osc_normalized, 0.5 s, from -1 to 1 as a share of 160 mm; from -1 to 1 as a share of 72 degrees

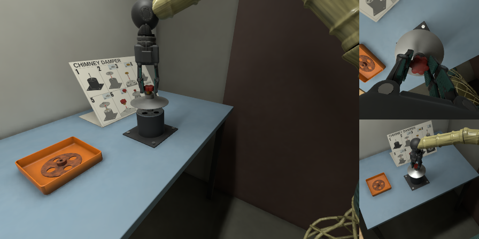R 792 -295 201, 0 0 -100, -95 -31 0, 38. Camera 570 289 375, 15 -88 -45, -98 -18 3

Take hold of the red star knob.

[-0.001, -0.001, 0.000, -0.004, 0.002, -0.822, 0.52]
